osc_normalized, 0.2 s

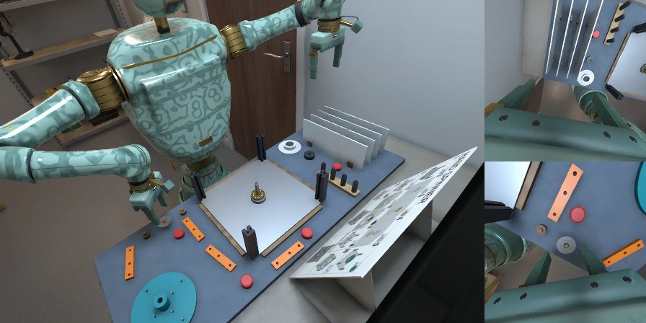R 318 -280 881, 0 0 -100, 71 -71 0, 58. L 384 393 1109, 0 0 -100, 0 -100 0, 110. Base. Camera 893 -313 1452, -65 40 -65, 62 78 -13

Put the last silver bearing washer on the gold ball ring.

[-0.004, -0.015, -0.076, 0.008, -0.001, -0.009, -0.05, 0.000, 0.000, 0.000, 0.000, 0.000, 0.000, -1.00, 0.000, 0.000, 0.000]
